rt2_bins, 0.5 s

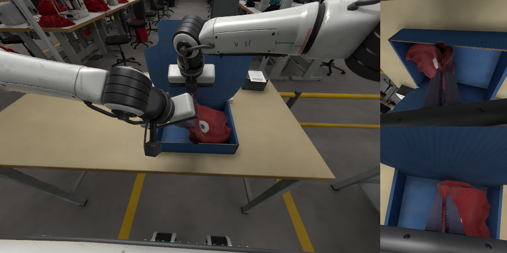R 570 15 929, 37 -2 -93, 1 -100 2, 7. L 445 19 929, 49 -34 -80, -1 92 -39, 7. Base. Head 3 49. Camera 148 4 1258, 66 3 -75, 5 -100 0

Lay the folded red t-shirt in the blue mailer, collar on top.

0 128 139 118 125 127 128 245 128 138 118 126 128 128 246 128 128 128 128 128
